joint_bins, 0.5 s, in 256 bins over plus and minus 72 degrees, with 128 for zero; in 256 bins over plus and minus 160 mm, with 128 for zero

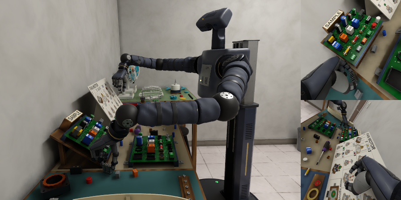R joints 89 54 -79 90 105 -66 -26, 580 -220 192, 0 0 -100, 50 86 0, 16, tips 15 25 124, 15 68 125, 6 44 74, -10 40 66, -21 39 60. L joints 59 51 -53 60 91 -60 -40, 651 403 33, 1 0 -100, -80 60 -1, 17, tips 15 -25 125, 15 -71 125, 6 -44 74, -10 -40 66, -21 -39 60. Torso joints 634. Base. Camera 594 1064 401, -15 -97 -21, -99 16 -3

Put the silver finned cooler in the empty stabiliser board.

128 128 128 128 128 128 128 43 128 128 128 128 128 128 128 128 128 128 128 128 128 128 128 132 128 130 128 132 119 122 4 128 123 127 128 133 127 128 128 124 128 128 125 129 127 125 128 128 128 128
